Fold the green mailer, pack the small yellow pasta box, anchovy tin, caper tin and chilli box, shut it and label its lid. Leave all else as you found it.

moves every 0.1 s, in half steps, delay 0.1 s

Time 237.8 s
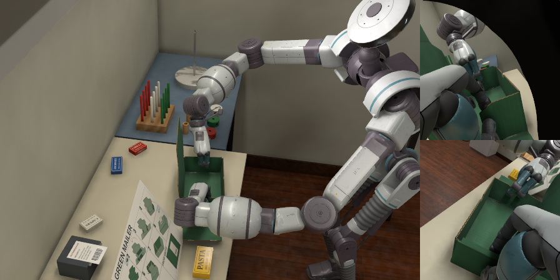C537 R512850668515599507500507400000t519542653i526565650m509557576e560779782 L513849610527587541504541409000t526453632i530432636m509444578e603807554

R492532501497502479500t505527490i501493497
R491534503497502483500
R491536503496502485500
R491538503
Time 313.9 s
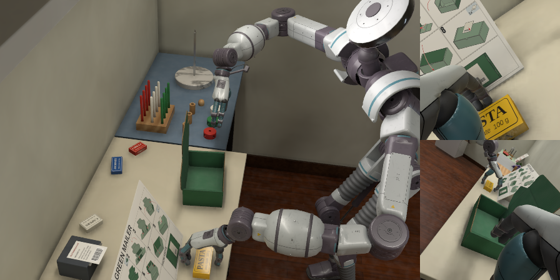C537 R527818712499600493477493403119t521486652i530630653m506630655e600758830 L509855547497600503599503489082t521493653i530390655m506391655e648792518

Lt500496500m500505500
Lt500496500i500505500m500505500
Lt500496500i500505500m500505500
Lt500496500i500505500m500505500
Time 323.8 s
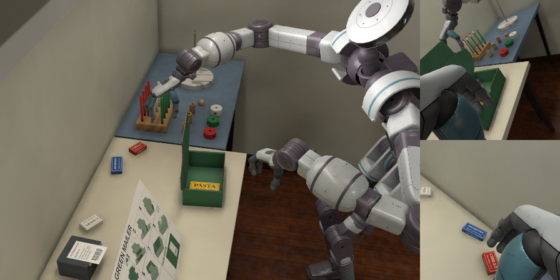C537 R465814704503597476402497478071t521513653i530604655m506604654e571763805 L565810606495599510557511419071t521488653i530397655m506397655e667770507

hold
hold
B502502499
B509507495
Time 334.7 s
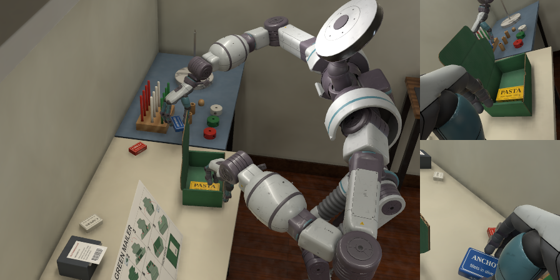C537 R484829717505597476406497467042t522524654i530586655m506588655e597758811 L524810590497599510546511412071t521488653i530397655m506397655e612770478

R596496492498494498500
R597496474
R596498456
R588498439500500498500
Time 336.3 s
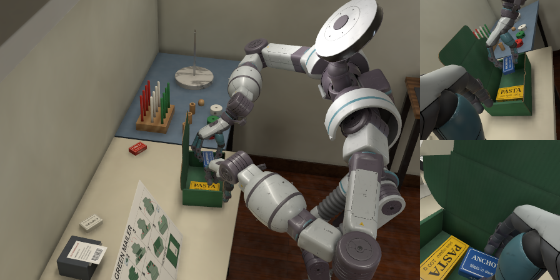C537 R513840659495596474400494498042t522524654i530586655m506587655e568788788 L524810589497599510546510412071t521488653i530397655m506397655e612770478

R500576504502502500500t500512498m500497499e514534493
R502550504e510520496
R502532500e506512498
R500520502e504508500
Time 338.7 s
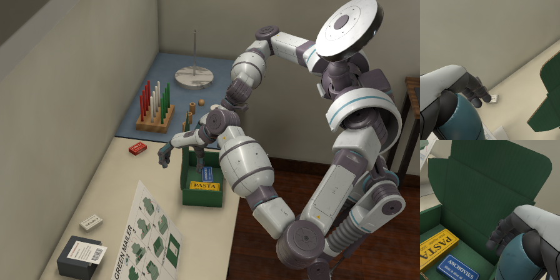C537 R516828680501597478404494473057t521519653i530597654m506597655e587766805 L488785592491600498599508486097t521501653i530384654m506383654e573778497

R506496610508480498500e598436546 L424496505494464500500
R504500604510480498500 L416504507492464498500
R491500590510482500500 L406508510492464498500
R469500577508484502500 L395510514492464496500
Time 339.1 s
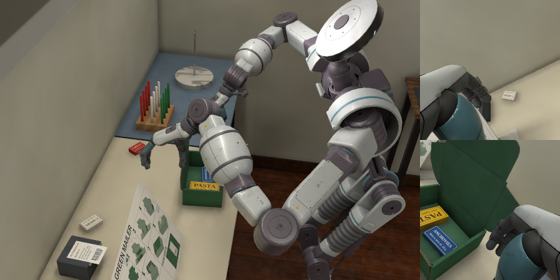C537 R517828701503599485409497459058t521519653i530597654m506597655e604755813 L470785593494600493599506513097t521501653i530384654m506383654e557778511

R441502566508484502500 L389514514492466496500e423486583
R420504559510486504500 L389516514490466498500e427480585
R408506547510486506500 L396518510490466498500e435482586
R405506530510484506500 L404522508492466498500e441484586
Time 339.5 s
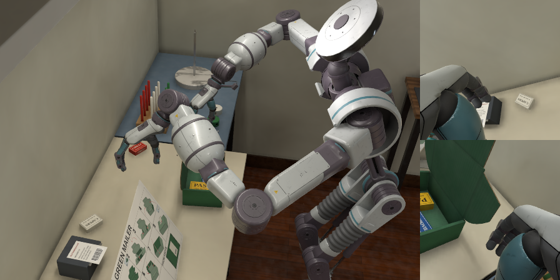C537 R499829715502600493415498448058t521519653i530597654m506597655e602755812 L445788596502599487591503540097t521501653i530384654m506383654e541775529

R397506512512482508500 L412526503494464498500e449486582
R392510494512482508500 L420534497494464496500e455488580
R389512482512480508500 L424546491494464496500e461492581
R389512476512480508500 L428556487494464496500e465494579
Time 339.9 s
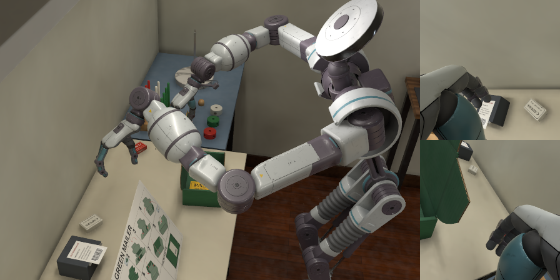C537 R479831715498600499422498437058t521519653i530597654m506597655e585760806 L430794595509599486579502561097t521501653i530384654m506383654e531772547

R391514472510482510500e412520451 L435566485494472498500
R393518472510486510500e414518447 L439570486496480498500
R395520470508488510500e418520443 L445574486
R399526470508488508500e422524439 L448584486
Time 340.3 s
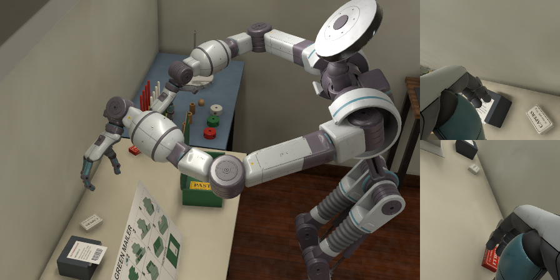C537 R456835709492600505430498429057t521519653i530597654m506597655e566765794 L417808593514598486568501573097t521501653i530384654m506383654e526772561

R401534468506490506500e426526435 L452596486
R409536468504492506500e432524435 L458596488
R445526480 L474568493
R480510493502498504500 L492528498
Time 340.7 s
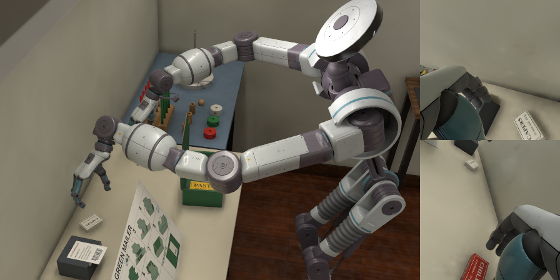C537 R438842703489599507435498424057t521519653i530597654m506597655e553769782 L408826590514598486568501573097t521501653i530384654m506383654e525775570

hold
hold
hold
hold
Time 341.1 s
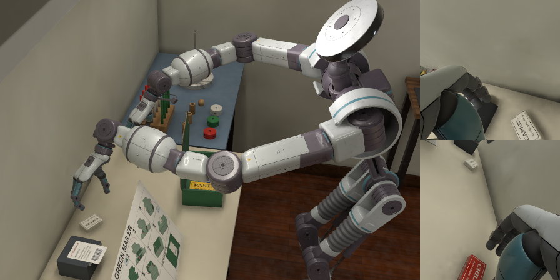C537 R438841703488599508435498424057t521519653i530597654m506597655e553769782 L409825590513598485569502573097t521501653i530384654m506383654e525776569

R498506500 L496506500
R498504500 L498504500
R500502500
L500500500
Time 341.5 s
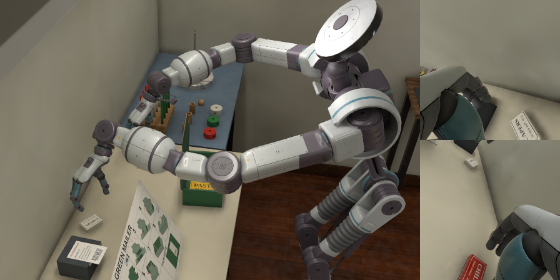C537 R437842703488599508435498424057t521519653i530597654m506597655e553770781 L409826590513598485569501573097t521501653i530384654m506383654e525776570

hold
hold
hold
Le496480494
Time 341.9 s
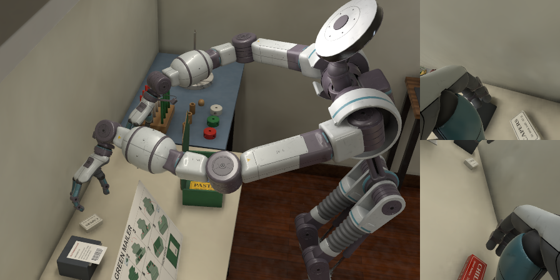C537 R437842703488599508435498424057t521519653i530597654m506597655e553770781 L408826590513598485569501573097t521501653i530384654m506383654e525776570

Le492462488
L500496498e493456486
Le492460488
Le492458490
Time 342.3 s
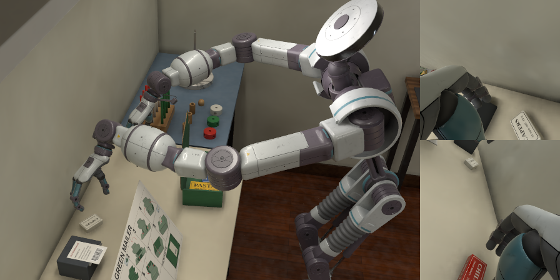C537 R438842703488599508435498424057t521519653i530597654m506597655e553770781 L409826591513598485569502573097t521501653i530384654m506383654e524768567

L498498498e492456492
Le494456494
Le494456498
Le496454500
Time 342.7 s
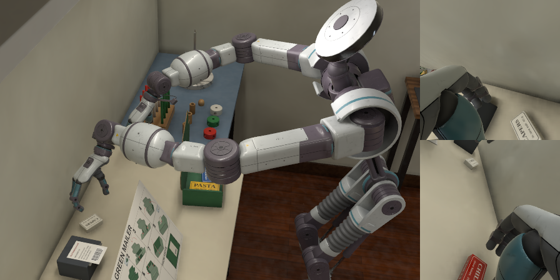C537 R437842703488599508435498424057t521519653i530597654m506597655e553770781 L408826590514598485569502573097t521501653i530384654m506383654e522759566

L500498500e496456504
Le496456506
Le496456508
Le496456510
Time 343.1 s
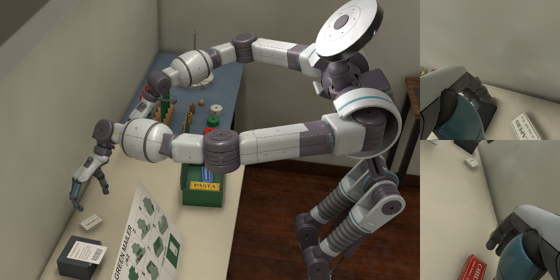C537 R438842703488599508435498424057t521519653i530597654m506597655e553770781 L409827590514598485569501573097t521501653i530384654m506383654e521750567

L498498500e497458514
L498496500e499458516
hold
hold
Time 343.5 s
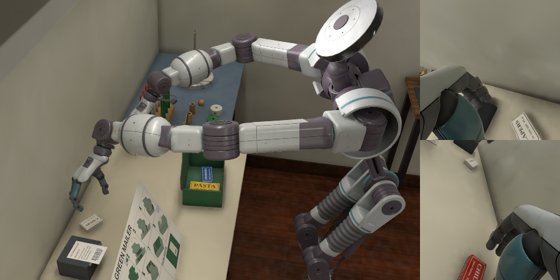C537 R438842703488599508435498424057t521519653i530597654m506597655e553770781 L408826591514598485569501573097t521501653i530384654m506383654e521742570

L500502498
hold
hold
R498502500t500499500i500502500m500502499 L492514502500498502500
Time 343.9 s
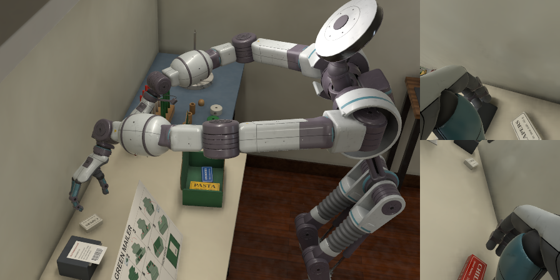C537 R437842703488599508435498424057t521519653i530597654m506597655e553770781 L408826590514598485569501573097t521501653i530384654m506383654e521742570

Rt500495500i500505500m500506499 L482530501500496502500
R496506502500498500500t500492500i500508500m500509499 L480542503498496500500
R496508502t500489500i500510500m500510500 L480540503498496500500
R498512502t500489500i500511500m500511500 L486540503
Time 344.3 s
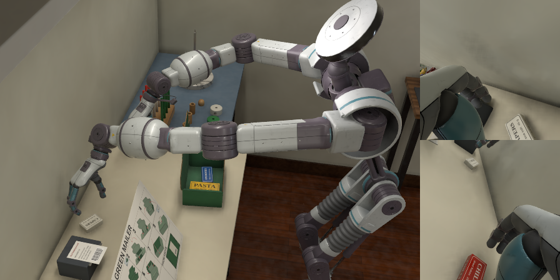C537 R437843703488599508436498424073t521511653i530605654m506605654e552770781 L404834591514598485566501575097t521501653i530384654m506383654e520750579

R500512500t500491500i500508500 L492542502
R500516500 L498544500500500502500
R500522500 L500550498
R500530500 L498550500
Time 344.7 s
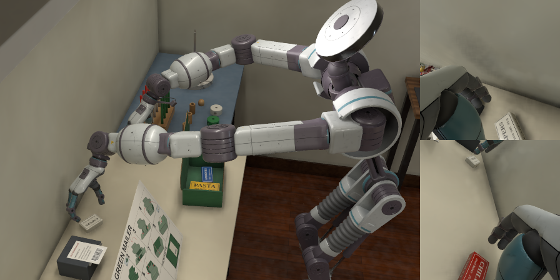C537 R437847703487599507436498423089t521503653i530612654m506613654e552772780 L404843590514598486566502575097t521501653i530384654m506383654e520758584

R500534500 L500550502
R500534502 L500540500
R500532502 L500534500
R500530500 L500528502
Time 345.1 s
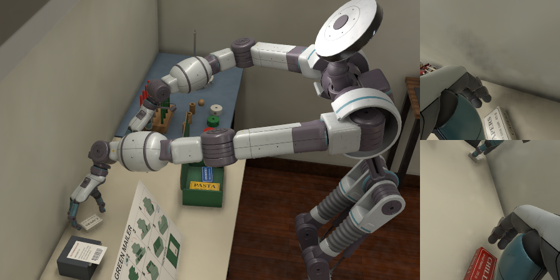C537 R437854704488599507436498424090t521502653i530613654m506613654e552775779 L403852591514598486566502575097t521501653i530384654m506383654e521765588

R500530500 L500524500
R500518500 L500514498
hold
L500500500
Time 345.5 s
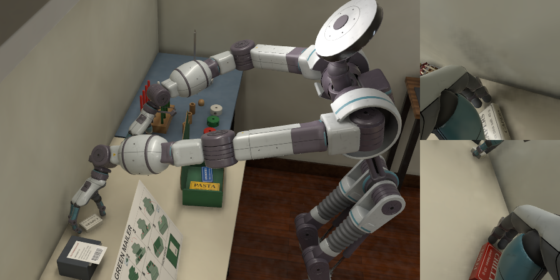C537 R437858703488599507436498423090t521502653i530613654m506613654e552777778 L403856591514598486566502575097t521501653i530384654m506383654e521768590

hold
hold
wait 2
L502498500
R500496500 L502496500e498488496
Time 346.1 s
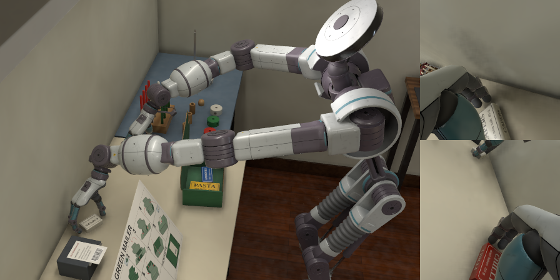C537 R437858703487599507436498423090t521502653i530613654m506613654e552777778 L403855591514598485566502575097t521501653i530384654m506383654e521768590

hold
hold
hold
L500500502
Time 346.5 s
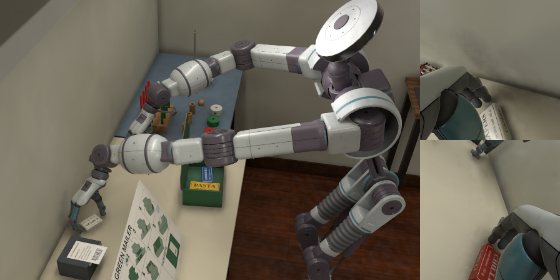C537 R437857703487599507436498423090t521502653i530613654m506613654e552777778 L404855591514598485566502575097t521501653i530384654m506383654e521766590

R500500500t500505500i500496500m500497500 Lt500496500i500504500m500503500
Rt500507500i500494500m500495500 Lt500494500i500506500m500506500
Ri500494500 Lt500494500i500506500
Rt500506500i500494500m500495500 Lt500494500i500506500m500505500
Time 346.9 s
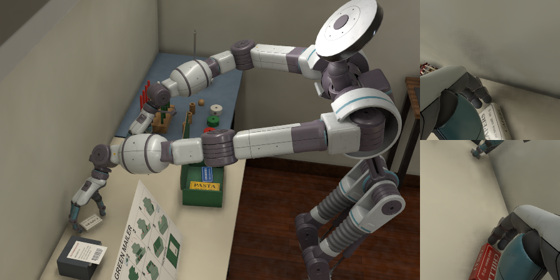C537 R437857703487599507436498423081t521507653i530608654m506609654e552777778 L404855591514598485566502575088t521497653i530389654m506387654e521766590

Rt500505500i500494500m500495500 Lt500495500i500506500m500505500
Rt500505500i500494500m500495500 Lt500495500i500506500m500505500
Rt500505500i500495500m500495500 Lt500495500i500506500m500505500
Rt500504500i500495500m500495500 Lt500495500i500506500m500505500
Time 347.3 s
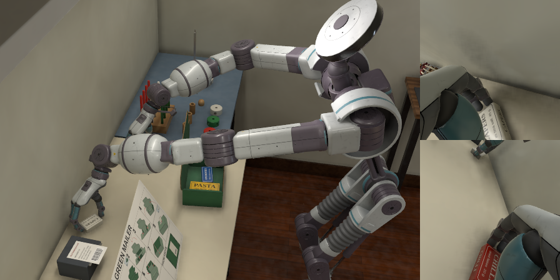C537 R437857703487599507436498423069t521513653i530601654m506604654e552777778 L404855591514598485566502575076t521491653i530396654m506393654e521766590

Rt500499500i499500500m500495500 Lt500500501i500501500m500505500
Rt501500500m500501500 Lm500505500
Rt501505500i500498500m500501500 Lt500496500i500502500m500499500
Rt501510500i500494500m500499500 Lt501490499i500505500m500499500
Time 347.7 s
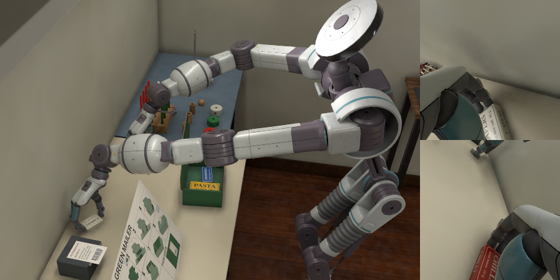C537 R437857704487599507436498423067t522513653i530601655m506602654e552777778 L404855591514598486566502575072t521490654i530398654m506396654e521766590

Rt500512500i500492500m500497500 Lt501487499i500507500m500501500
Rm500496500 Li500508500m500504500
Rt500511499i500492499m500496499 Li499509500m500505500
Lt500489500
R500502500
Rm500497500
